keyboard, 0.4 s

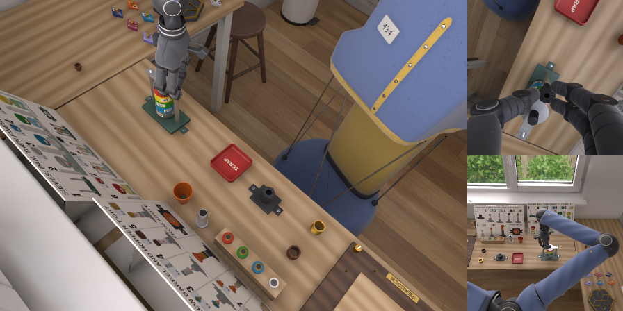R -78 704 630, 1 100 1, -34 1 -94, 16, tips 0 -20 177, 15 18 177, -15 19 177. Base. Camera 1621, 9 85 51, 99 -11 0

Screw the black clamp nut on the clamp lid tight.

> d2 s1 e38 x14 thumb 0 -11 3 index 0 5 3 middle 0 6 2
